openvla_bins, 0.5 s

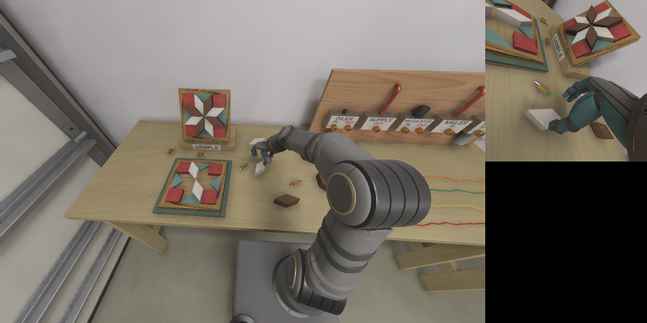R 74 -11 701, -1 65 76, -61 -61 51, 51, tips 13 7 105, 18 71 106, 4 71 105. Base. Camera 1459, 0 -65 -76

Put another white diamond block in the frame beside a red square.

132 133 136 128 130 132 162 128 128 128 128 128 128 128 128 128 128 128 128
